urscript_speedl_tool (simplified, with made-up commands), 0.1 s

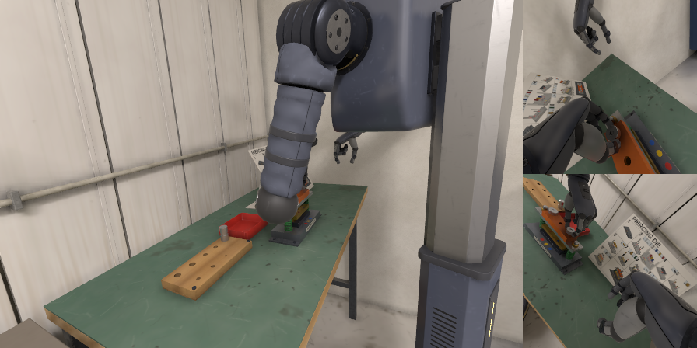R 337 193 1027, 0 100 0, -98 0 21, 23, tips 15 20 124, 15 73 126, 7 44 74, -10 41 66, -21 39 59. L 126 244 875, 0 100 -1, -54 0 -84, 11, tips 15 -29 124, 15 -66 125, 7 -44 69, -10 -40 61, -21 -40 55. Base. Camera 1206, -2 21 98, 100 8 0

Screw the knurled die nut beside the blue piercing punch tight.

right: speedl(in_tool([0.000, 0.000, 0.000, 0.00, 0.00, 0.00]), a=5)
right: rq_move(194)
right: set_thumb([0.000, 0.000, 0.000])
right: set_index([0.000, 0.000, 0.000])
right: set_middle([0.000, 0.000, 0.000])
right: set_ring([0.000, 0.000, 0.000])
right: set_little([0.000, 0.000, 0.000])
left: speedl(in_tool([0.005, 0.007, 0.002, -0.03, -0.03, 1.86]), a=5)
left: rq_move(255)
left: set_thumb([0.000, 0.000, 0.000])
left: set_index([0.000, 0.000, 0.000])
left: set_middle([0.000, 0.000, 0.000])
left: set_ring([0.000, 0.000, 0.000])
left: set_little([0.000, 0.000, 0.000])
set_base([0.000, 0.000, 0.00])
